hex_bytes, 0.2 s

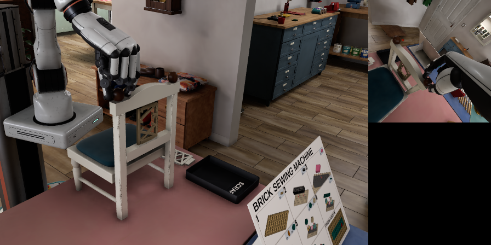R -150 315 814, 0 100 -1, 97 0 -25, 0, tips 0 52 176, 41 84 178, 10 63 98, -14 58 88, -31 58 79. Base. Camera 1460, 2 44 90, 100 -5 0

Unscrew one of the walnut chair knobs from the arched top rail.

7FB804803800800800ED88787A68007968627F3800800800800800800800800800800800800
